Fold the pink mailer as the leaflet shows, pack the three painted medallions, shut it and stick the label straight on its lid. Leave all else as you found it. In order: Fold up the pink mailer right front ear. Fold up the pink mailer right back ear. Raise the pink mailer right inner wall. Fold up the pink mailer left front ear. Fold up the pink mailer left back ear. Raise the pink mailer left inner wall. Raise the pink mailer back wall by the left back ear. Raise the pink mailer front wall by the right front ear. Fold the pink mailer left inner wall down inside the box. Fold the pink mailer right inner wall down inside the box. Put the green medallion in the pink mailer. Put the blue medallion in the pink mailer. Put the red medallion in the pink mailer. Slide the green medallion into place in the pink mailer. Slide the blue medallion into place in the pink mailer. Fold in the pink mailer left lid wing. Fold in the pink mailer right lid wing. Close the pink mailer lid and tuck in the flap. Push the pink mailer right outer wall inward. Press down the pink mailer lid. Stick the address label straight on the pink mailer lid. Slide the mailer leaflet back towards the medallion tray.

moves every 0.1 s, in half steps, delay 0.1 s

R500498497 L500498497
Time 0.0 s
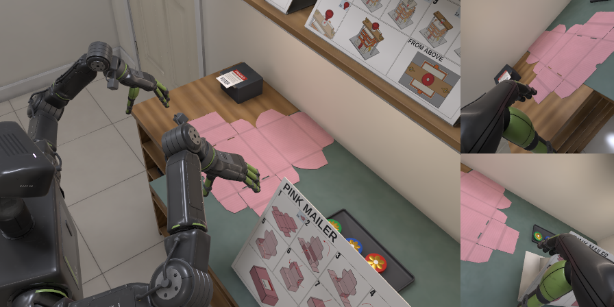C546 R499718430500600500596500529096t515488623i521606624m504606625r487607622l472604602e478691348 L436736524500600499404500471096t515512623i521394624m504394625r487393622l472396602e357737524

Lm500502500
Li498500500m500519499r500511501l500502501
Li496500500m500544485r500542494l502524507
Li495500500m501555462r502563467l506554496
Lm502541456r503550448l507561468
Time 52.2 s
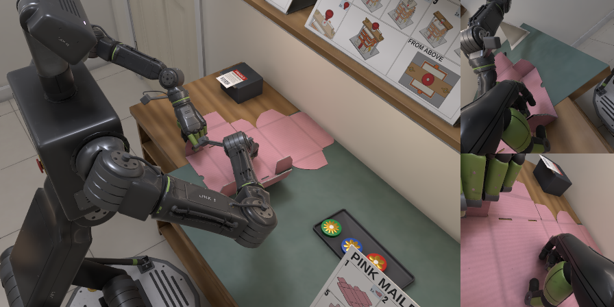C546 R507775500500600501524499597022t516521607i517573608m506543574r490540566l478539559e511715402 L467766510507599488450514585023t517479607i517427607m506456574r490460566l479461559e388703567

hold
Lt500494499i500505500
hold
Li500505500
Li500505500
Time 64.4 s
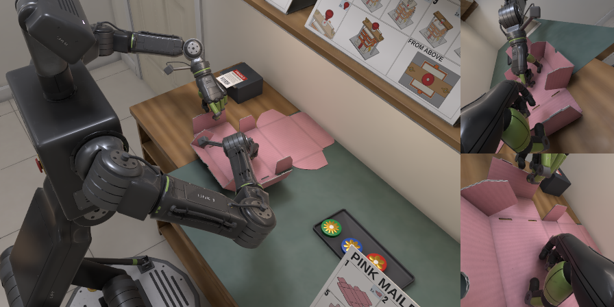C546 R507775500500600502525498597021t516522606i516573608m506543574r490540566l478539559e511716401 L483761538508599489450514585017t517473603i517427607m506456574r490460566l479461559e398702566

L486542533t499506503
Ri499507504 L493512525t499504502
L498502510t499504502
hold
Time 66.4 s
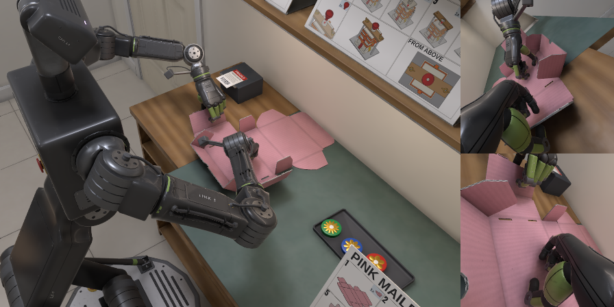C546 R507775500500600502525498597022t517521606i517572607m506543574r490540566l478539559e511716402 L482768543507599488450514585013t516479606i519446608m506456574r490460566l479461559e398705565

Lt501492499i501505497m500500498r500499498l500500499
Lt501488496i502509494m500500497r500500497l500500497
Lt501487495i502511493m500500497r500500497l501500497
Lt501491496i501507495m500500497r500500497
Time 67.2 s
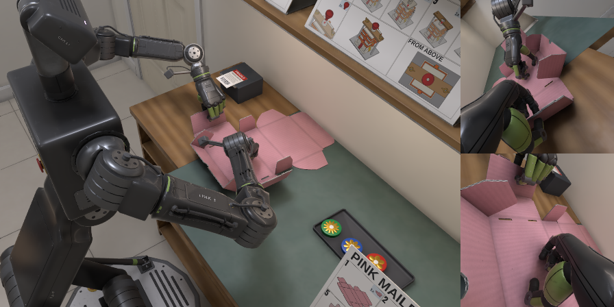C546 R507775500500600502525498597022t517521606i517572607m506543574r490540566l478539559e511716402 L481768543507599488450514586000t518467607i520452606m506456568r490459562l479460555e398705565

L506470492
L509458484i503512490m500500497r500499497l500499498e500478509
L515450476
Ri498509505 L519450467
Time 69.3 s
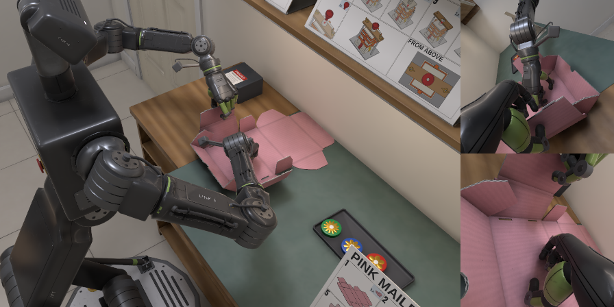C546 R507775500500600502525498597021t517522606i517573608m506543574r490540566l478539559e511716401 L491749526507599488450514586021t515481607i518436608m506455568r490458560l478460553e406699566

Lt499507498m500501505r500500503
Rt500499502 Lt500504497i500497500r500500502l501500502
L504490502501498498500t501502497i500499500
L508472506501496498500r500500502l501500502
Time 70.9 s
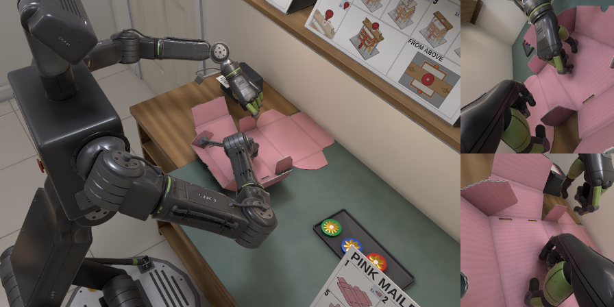C546 R507775500500600502525498597022t517521606i517573607m506543574r490540566l478539559e511716402 L515761540530595502450514585021t517479606i517427608m506457574r490460566l479461559e419706559

L500536500
L500518500
hold
hold
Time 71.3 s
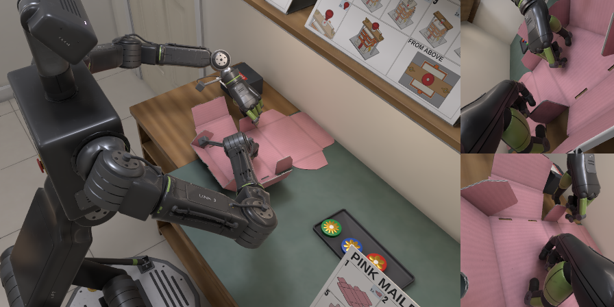C546 R507775500500600502525498597022t517521606i517573607m506543574r490540566l478539559e511716402 L515766540531595502450514585021t517479606i517427608m506457574r490460566l479461559e419708557

hold
hold
L498502499
hold
Lm499499501
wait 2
Lm500500501
hold
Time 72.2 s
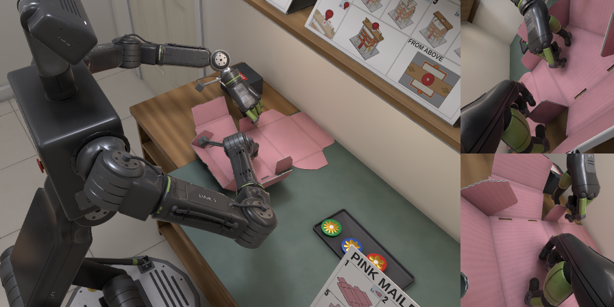C546 R507775500500600502525498597022t517521606i517573607m506543574r490540566l478539559e511716402 L515766540531595502450514585022t517479606i517427608m506456574r490460566l479461559e419708557

hold
hold
Lm501500501
hold
Ri498510505
Lm500501501
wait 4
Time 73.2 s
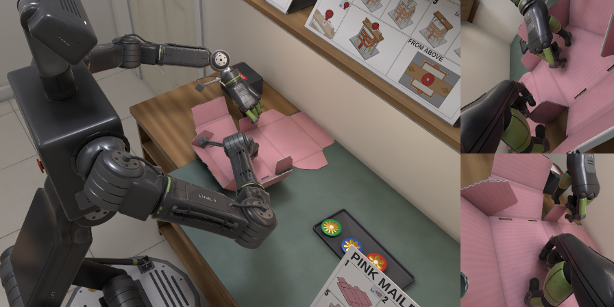C546 R507775500500600502525498597022t517521606i517573608m506543574r490540566l478539559e511716402 L515766540531595502450514585021t517479606i517427608m506457574r490460566l479461559e419708557

hold
hold
hold
Lm499499501
hold
hold
hold
hold
hold
Lm501500501
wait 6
Rt499497501
hold
Lm499501501
Ri498511505 Lt500498500i500502500
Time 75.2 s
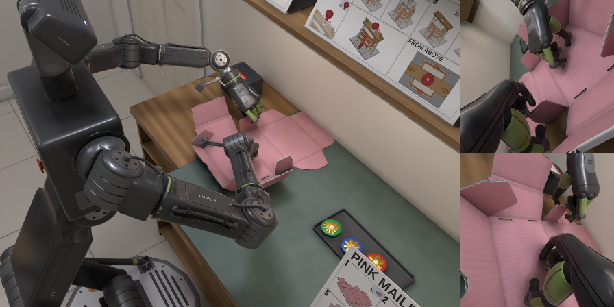C546 R507775500500600502525498597022t517521606i517572607m506543574r490540566l478539559e511716402 L515766540531595502450514585022t517479606i517427608m506456574r490460566l479461559e419708557

Rt500498501 Lt501495500i501505500
Rt500497501i499510504 Lm500499500
Rt500500501i500500501m500500499r500500499 Li500505500
Rt500502500i501496499m500500497r500500497l501500497 Lt500498500i500505500
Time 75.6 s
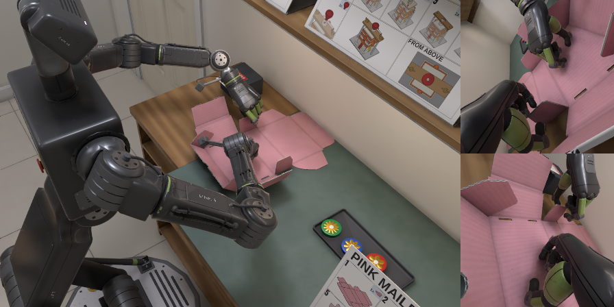C546 R507775500500600502525498597022t517521606i517572607m506543574r490540566l478539559e511716402 L515766540531595502450514585014t517474607i517433608m506456574r490460566l479461559e419708557

Li500505500
Ri500497500m500500497r500500497 Lt500498500i501505500
Ri500500501m500500497r500500497l500500498 L500500500t500497500i500505500
Rm500500497l500500498 Lt500496500i500505500
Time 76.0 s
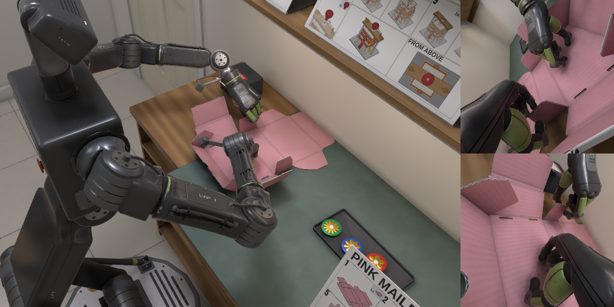C546 R507776500500600501525500597019t517522605i517569606m506543570r490540562l479540556e511716402 L515766540530595502450514585009t517471607i518438608m506456573r490460566l479461559e419708557

Rt500500501i500501501r500501499l500501499 Lt500496500i500505500
Rt500499502i499502502 Lt500496500i500505500m500500501
Rm500500501r499501501l500500501 Lt500497500i501505500
Rt500498502m500500502r499500502l500499502 Lt500497500i501505500
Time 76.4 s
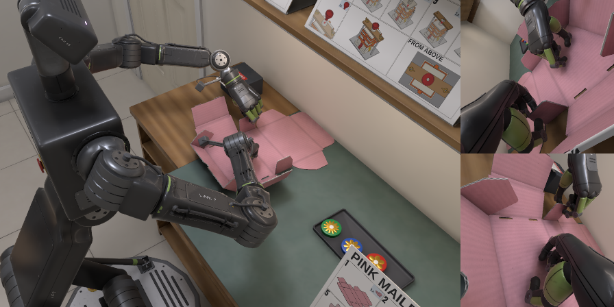C546 R507776500500600501525499597018t516523604i517569605m506543569r490541561l479540555e511716402 L515766540530595502450514585002t517467607i518444608m506456573r490460566l479461559e419708557

Rm500500503 Lt500497500i501505500
Ri499503502r500500502 Lt500497500i500501500
Rm500500502l501500501 Lt500496499
Lt500500499i500502499
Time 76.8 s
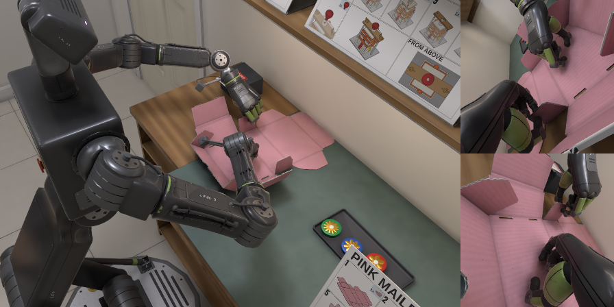C546 R507776500500600501525499597018t516523604i517569606m506543572r490540564l479539557e511716402 L515766540530595502450514585000t517464607i519447608m506456574r490460566l479461559e419708557

Rr500500501l500500501 Lt501496497i501507496m500500499r500500499l500500499
Rm500500501 Lt501490494i502512493m500500497r500500497l501500497
L496496494t502487492i503513491m500500497
L490490489t501490494i502510494m500500497r500500497l501499497
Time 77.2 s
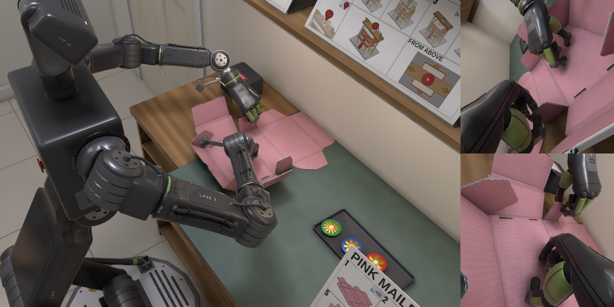C546 R507776500500600501525500597018t516523604i517569606m506543573r490540564l478539558e511716402 L515766539531595502450514585000t517463606i520449608m506456571r490460563l479461557e418708558

L481488483m500500497r500500497l501500497
L476488479t502488493i503511492m500500497l500500498
Rr500500501 L471492476t503487492i503513491m500500497r500500497l500500498
L464496473m500500497l500500498
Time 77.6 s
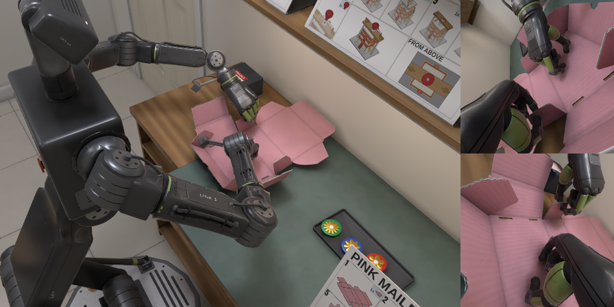C546 R507776500500600500525500597018t516523604i517569606m506543573r490540565l478539558e511716402 L511763536531595502450514585000t516463606i519449608m506456568r491460560l479461554e414707560

L458504471t503486492m500500497r500499497l500499498
L459510469i503514490m500500497l500499498
L460518467
L462526468t503487493m500499498r499499499l500499499
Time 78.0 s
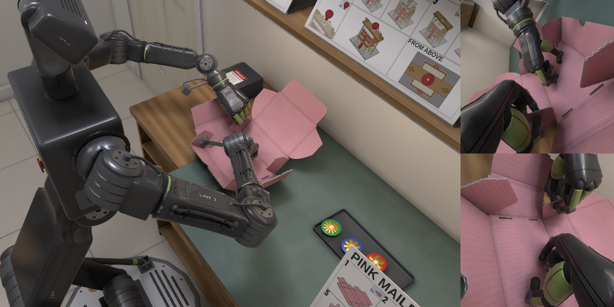C546 R507776500500600500525500597018t516523604i517569606m506543573r490540565l478539558e511716402 L504763531531595502450515585000t516462605i519449609m506456564r491459557l479460552e407707562

L466532472503500499500
L471536476504500495500e475506502
L477538483504500495500t503487494i503514489r500499499l500499499
R501520494 L483538488
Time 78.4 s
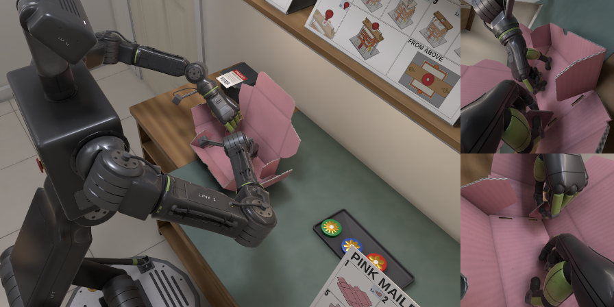C546 R507776500500600501525499597018t516523604i517569606m506543573r490540565l478539558e511716402 L498767527534594505450514585000t516463605i519449609m506454561r490458557l478459551e402707563

R501494487500496500500 L492534494
R502456479500490500500e519470478 L496528498
R498434469504482502500i500501501m500500501r500500501l501500501e526454461
R488438453504472500500 L499520502498500504500
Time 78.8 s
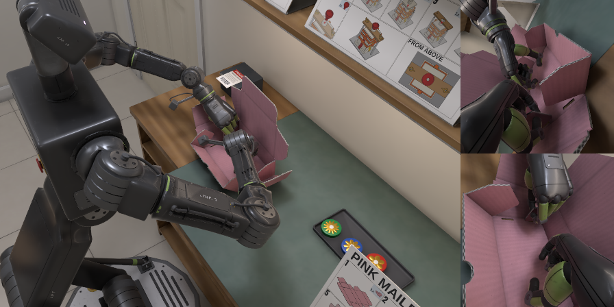C546 R506768496500600501518499598021t517522606i517572608m506543573r490540565l478539559e514710397 L497769525536593506450514585000t515464606i519450608m507454560r490458556l478458551e400708563

R482448442504466500500
R480450441506464501500
R483454445506464501500
R486458446506464501500
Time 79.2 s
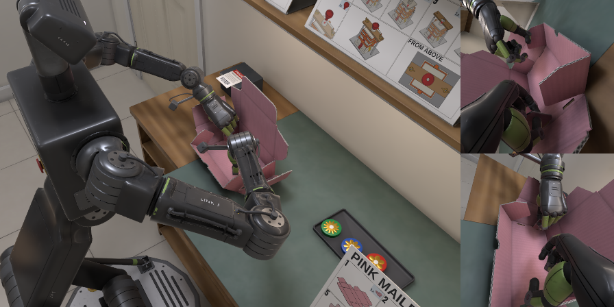C546 R502757484500600506492494600021t517522606i517572608m506543574r490540566l479539559e517701384 L497769525536593506450514585000t515464606i519450608m507454560r490458556l478458551e400708563

R498468455506464502500
R511480465505464504500
R521488472505466504500
R523490473506466502500
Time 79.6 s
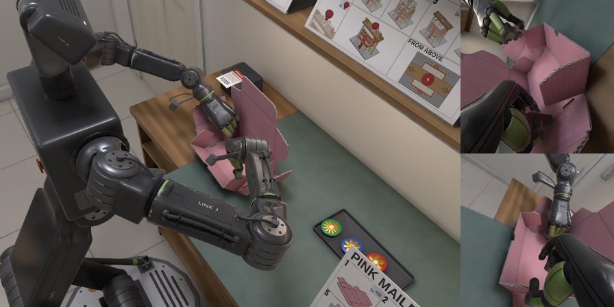C546 R502753476497600509469490595021t517522606i517572608m506543574r490540566l479539559e517696377 L497769525536593506450514585000t515464606i519450608m507454560r490458556l478458550e400708563

R520504478506470502500
R516522483506476502500
R508538491504484502500
R503542497
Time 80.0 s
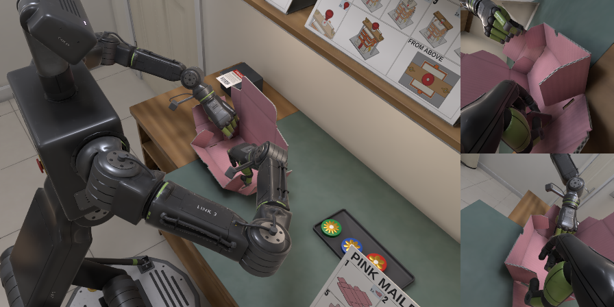C546 R506756472493599512451486586021t517522606i517572608m506543574r490540566l479539559e515699374 L497769525536593506450514585000t515464606i519450608m507454560r490458556l478458550e400708563

R500532500
hold
R501502503
hold
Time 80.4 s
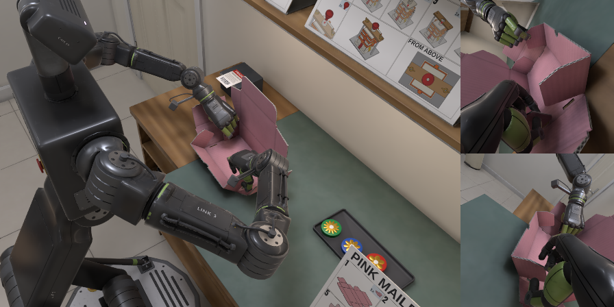C546 R506760472493599512450486585021t517522606i517572608m506543574r490540566l479539559e515701375 L497769525536593506450514585000t515464606i519450608m507454560r490458556l478458551e400708563

R502500501t500502500i500498500
Rt500505500i500495500
hold
Rt501503500i501495500
Rt501502500i501495500
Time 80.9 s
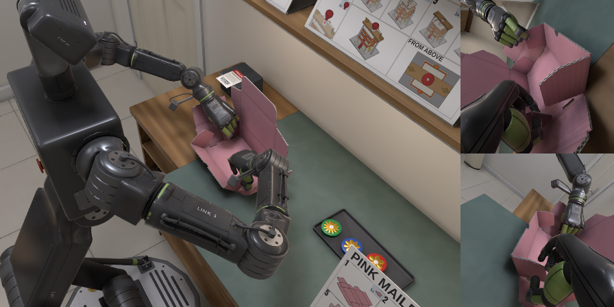C546 R506760471493599512450486585014t517526606i517567608m506543574r490540566l479539559e515701375 L497769525536593506450514585000t515464606i519450608m507454560r490458556l478458550e400708563

Ri501495500
Rt500502500i500495500
Rt500503500i500495500
Rt500504500i500495500
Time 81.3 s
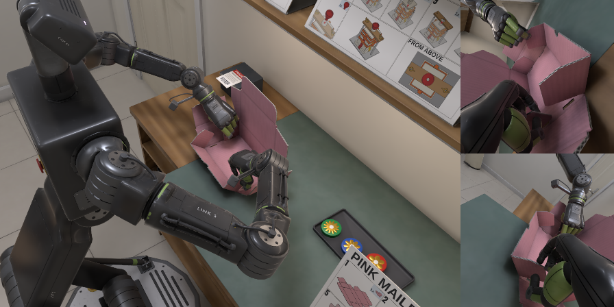C546 R506760471493599512450486585008t517529606i518561608m506543574r490540566l479539559e515701375 L497769525536593506450514585000t515464606i519450608m507454560r490458556l478458551e400708563

Rt500504500i501495500
Rt500504500i501495500
Rt500503500i501495500
Rt500503500i500495500
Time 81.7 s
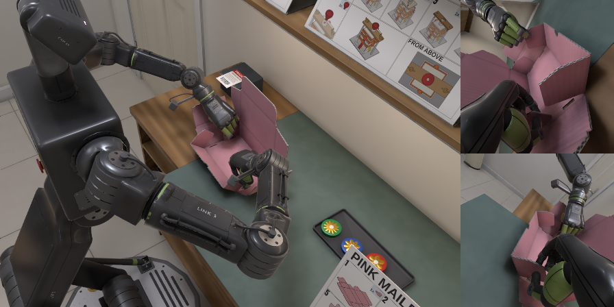C546 R506760471493599512450486585000t517534606i519555608m506543574r490540566l479539559e515701375 L497769525536593506450514585000t515464606i519450608m507454560r490458556l478458551e400708563

Rt500500499i500499499
Rt501505498i501495497m500500499r500500498l500500499
Rt500504501i500498500m500500501r500500499l500500501
Rt500503501i500501501
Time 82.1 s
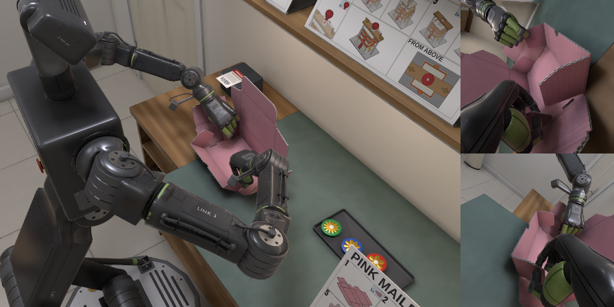C546 R506760471493599512450486585000t518537606i519552607m506543573r490540565l479539559e515701375 L497769525536593506450514585000t515464606i519450608m507454560r490458556l478458550e400708563

Rt500503498i500496498m500501500l500500499
Rt501509493i502489492m500500497r500500497l500500497
Rt502514491i504485489
Ri503486490m500500497r500500497l501501497
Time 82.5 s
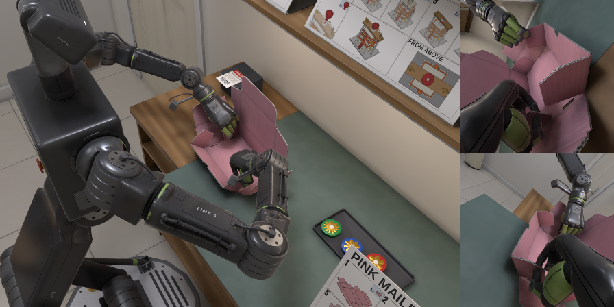C546 R506760471493599512450486586000t518537605i519552607m506543572r490540563l478539557e515701375 L497769525536593506450514585000t515464606i519450608m507454560r490458556l478458550e400708563

R506500507501500498500t502516491i503484489m500500497r500500497
R511502516502500494500m500500497l501501498e505494509
R515502520506502492500m500500497r500500497l500500498
R519504521508502492500m500500497l500500498
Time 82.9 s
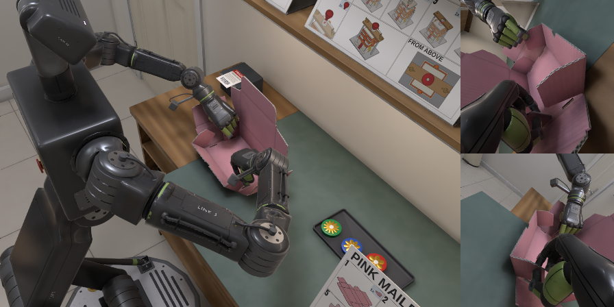C546 R508760474497599514450486586000t518537606i520551608m506543568r490540560l479540554e515700376 L497769526536593506450514585000t515464606i519450608m507454560r490458556l478458550e400708563

R522510525512504492500m500500497r500501497l500500498
R525516528517504490500
R526522525518504488500m500500497l500501498
R525526522515504487500
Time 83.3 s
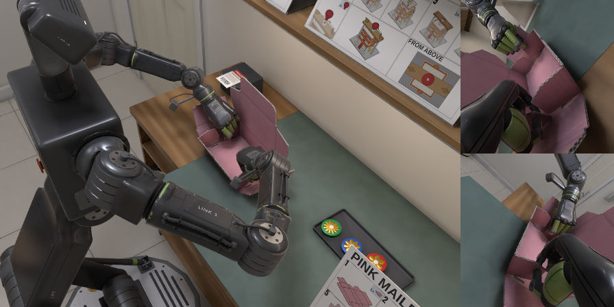C546 R513763479504597525451480585000t517538605i519552609m507543565r490541557l478541552e514704377 L497769525536593506450514585000t515464606i519450608m507454560r490458556l478458550e400708563

R519528517509502489500t503515492i504484487m500501498r500501499
R512526512505502493500
R506520507
Ri504484488m500501500r499501499
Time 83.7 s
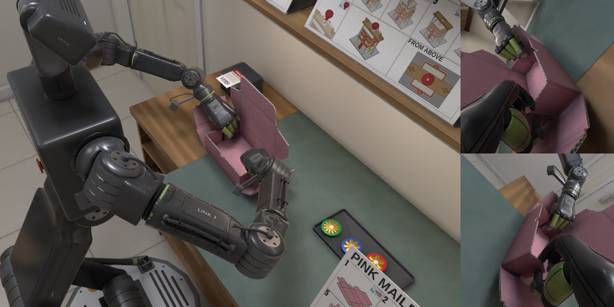C546 R516766481509595529451479584000t516537604i519552608m507544563r490542556l478541551e513706378 L497769526536593506449514585000t515464606i519450608m506454560r490458556l478458550e400708563

hold
hold
Rr500501500l501499505
hold
Rl501499505
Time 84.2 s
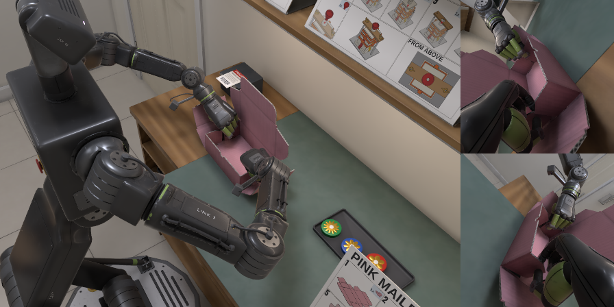C546 R516766481509595529451479584000t516537604i519552608m507545563r490543556l478541553e513706378 L497769526536593506449514585000t515464606i519450608m506454560r490458556l478458550e400708563

Rl500500505
Rl500500505
Rl500500505
Rl500501506 Lt504485491r500499500
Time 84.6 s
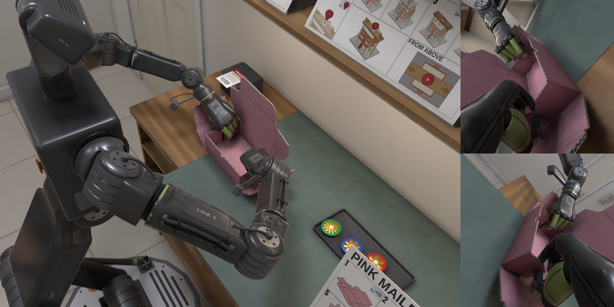C546 R516766481509595529451479584000t516537604i519552608m507545563r490543556l478540561e513706378 L497769526536593506449514585000t515464606i519450608m506454560r490458556l478458550e400708563

Rl500501506
Rl500501506
hold
hold
